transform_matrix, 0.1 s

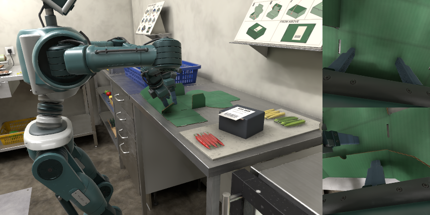R 455 -27 37, 43 27 -86, 8 -96 -26, 0. L 532 86 16, 19 -1 -98, -6 -100 0, 95. Base. Camera 34 -1045 402, 34 88 -33, 92 -38 -4
right matrix: 0.901 0.084 0.425 0.455 -0.037 -0.963 0.268 -0.027 0.432 -0.257 -0.865 0.037; gripper: 0.000
left matrix: 0.980 -0.060 0.188 0.532 -0.059 -0.998 -0.011 0.086 0.189 -0.001 -0.982 0.016; gripper: 0.095
base: 0.000 0.000 0.000

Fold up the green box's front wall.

right matrix: 0.911 0.072 0.407 0.463 -0.038 -0.966 0.256 -0.029 0.411 -0.248 -0.877 0.019
left matrix: 0.983 -0.069 0.168 0.531 -0.069 -0.998 -0.005 0.086 0.168 -0.006 -0.986 0.005; gripper: 0.096
